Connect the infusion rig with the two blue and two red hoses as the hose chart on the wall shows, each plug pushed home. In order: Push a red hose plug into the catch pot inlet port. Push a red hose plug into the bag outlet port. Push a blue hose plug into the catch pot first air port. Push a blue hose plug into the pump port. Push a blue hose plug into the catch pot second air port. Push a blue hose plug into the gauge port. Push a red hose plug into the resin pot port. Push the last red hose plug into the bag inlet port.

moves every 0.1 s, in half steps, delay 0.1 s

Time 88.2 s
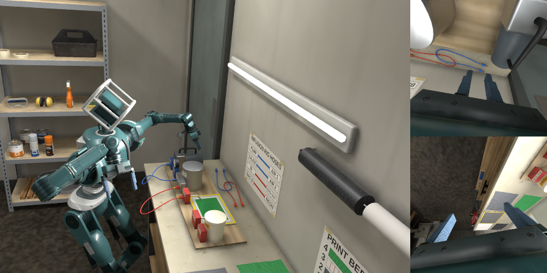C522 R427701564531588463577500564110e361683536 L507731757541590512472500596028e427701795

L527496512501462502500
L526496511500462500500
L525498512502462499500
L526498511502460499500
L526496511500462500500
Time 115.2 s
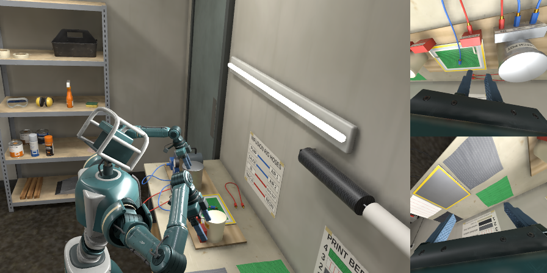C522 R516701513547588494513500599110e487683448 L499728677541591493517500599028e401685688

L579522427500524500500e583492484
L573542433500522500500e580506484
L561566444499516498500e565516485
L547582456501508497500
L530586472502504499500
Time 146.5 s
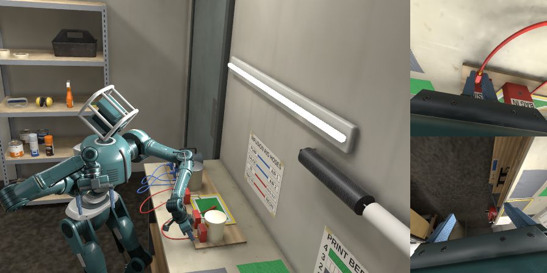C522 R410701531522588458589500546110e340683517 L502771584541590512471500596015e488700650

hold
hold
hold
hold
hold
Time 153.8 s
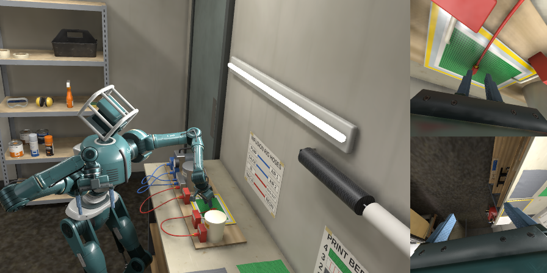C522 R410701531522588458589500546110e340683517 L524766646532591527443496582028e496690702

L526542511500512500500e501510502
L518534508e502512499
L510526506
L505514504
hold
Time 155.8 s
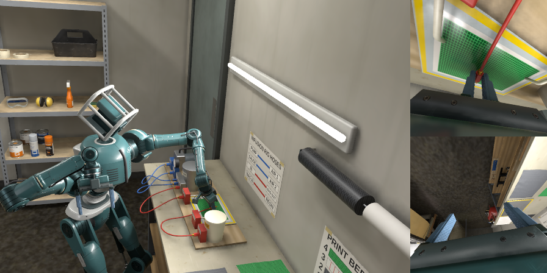C522 R410701531522588458589500546110e340683517 L526768647534591525448496585015e496690704

L420458462499512498500e498470483
L412460457497512499500
L412462455498512501500
L417466448498512501500
L423470437499514498500
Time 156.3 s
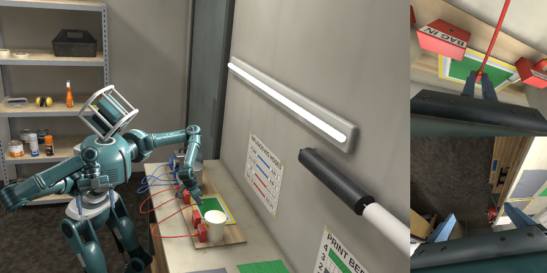C522 R410701531522588458589500546110e340683517 L504757637537591520457498590015e496684696

L433478427499514498500e499482423
L444486414497514499500e495486412
L461506412497512499500e493504408
L476534415497510499500e493524413
L493558438497508499500e496532438
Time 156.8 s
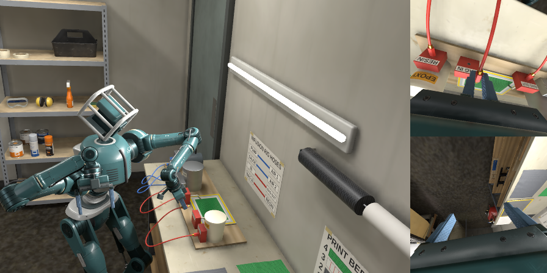C522 R410701531522588458589500546110e340683517 L488756615540590514469499595015e495683674

L507568467
L513564491
L513552500
L508532502500502500500
L504512503
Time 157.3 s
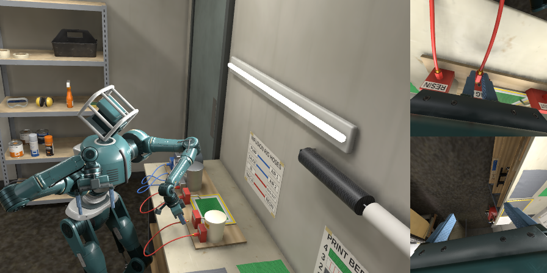C522 R410701531522588458589500546110e340683517 L490770610541591512471500596015e495691669

hold
hold
hold
hold
L509500516
L519498531
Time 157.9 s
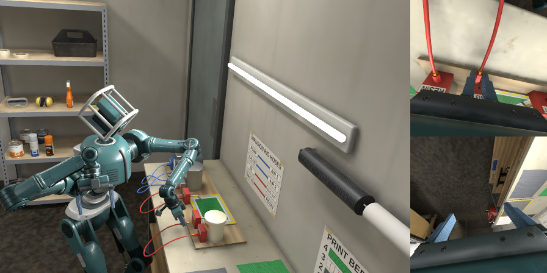C522 R410701531522588458589500546110e340683517 L492770613541591512471500596015e495691670

L522498527
L519500515
L516500505
L516500505
L517500507
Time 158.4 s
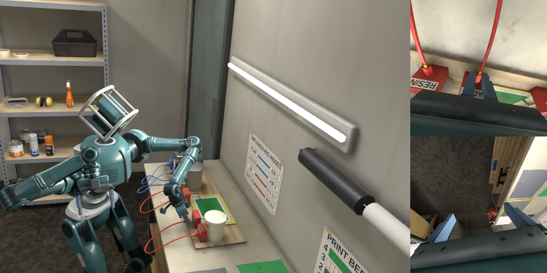C522 R410701531522588458589500546110e340683517 L496770616540591512471500596015e496691675

L517500507
L522500506500500500500e500490509
L524500507e500492509
L527500508
L530500509
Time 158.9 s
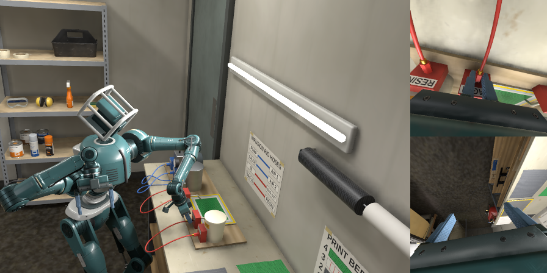C522 R410701531522588458589500546110e340683517 L498770616538592511472500596015e497690678

L530502509
hold
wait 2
L516500505
L508500502
L502500499
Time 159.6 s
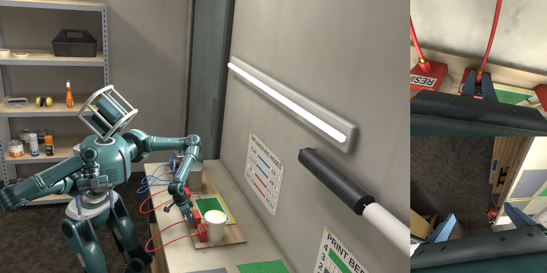C522 R410701531522588458589500546110e340683517 L499770617539592511472500596015e497690678

L496500497
L495500498
hold
hold
L499500498500500500513
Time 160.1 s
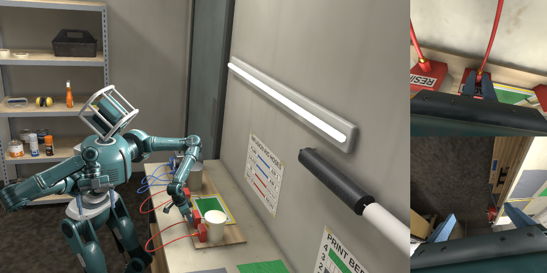C522 R410701531522588458589500546110e340683517 L499770617541591512471500596015e497690677

L502500499
L503500501
L501496502
L495480498
L488460495
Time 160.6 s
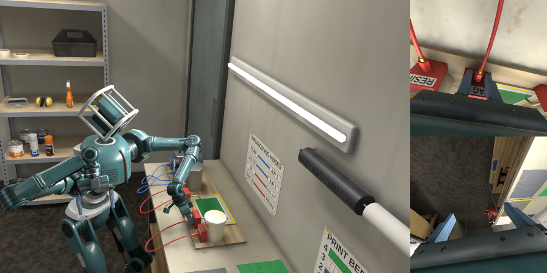C522 R410701531522588458589500546110e340683517 L499769616541591512472500596028e496690677

L481436494
L478416494e491452505
L481404494e489444508
L483402493499500503500e486448508
L484410495e487456509
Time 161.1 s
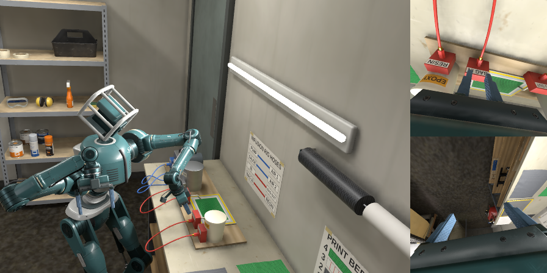C522 R410701531522588458589500546110e340683517 L494749615541591512472501596028e494678679

L489422497e488462507
L492442498
L495460498
L497480499
hold
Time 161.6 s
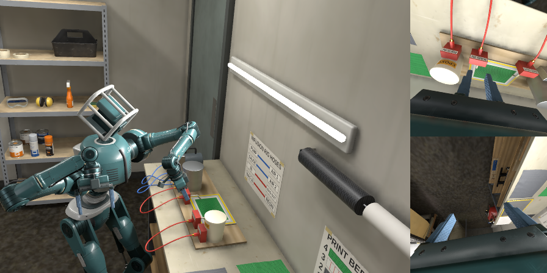C522 R410701531522588458589500546110e340683517 L492733615540591511472500596028e492671680

L500500500
hold
hold
hold
hold
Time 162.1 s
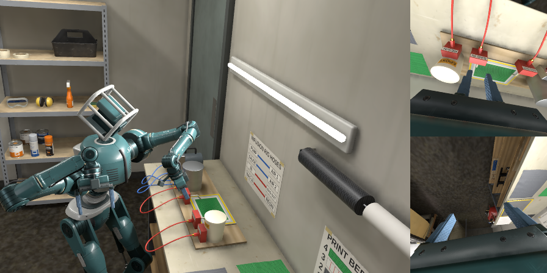C522 R410701531522588458589500546110e340683517 L492733615540591512471500596028e492671680

hold
hold
hold
hold
hold
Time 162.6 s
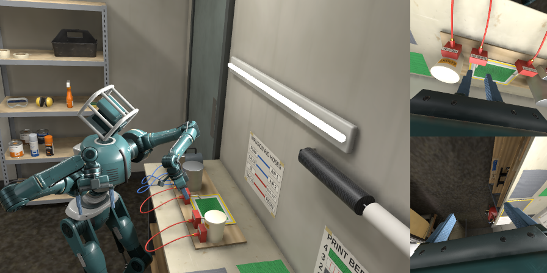C522 R410701531522588458589500546110e340683517 L492733615540591512471500596028e492671680

done
